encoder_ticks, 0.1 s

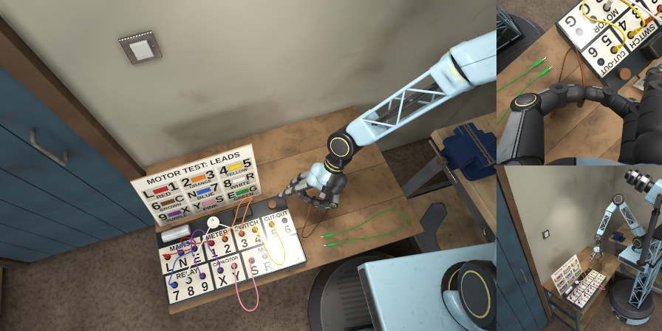R joints 11 41 44 132 -11 24 -18, 396 287 179, -30 29 -91, 59 81 6, 0, tips 0 -4 158, 30 107 171, 0 16 160, -30 94 176. Torso joints 523. Camera 108 483 1172, 42 0 -91, -14 -99 -6
2178,2520,2548,3553,1928,2327,1839,0,0,-4,158,30,107,171,0,16,160,-30,94,176,523

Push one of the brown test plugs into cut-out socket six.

2169,2596,2573,3522,2081,2346,1682,0,0,2,154,30,107,171,0,7,156,-30,94,177,521
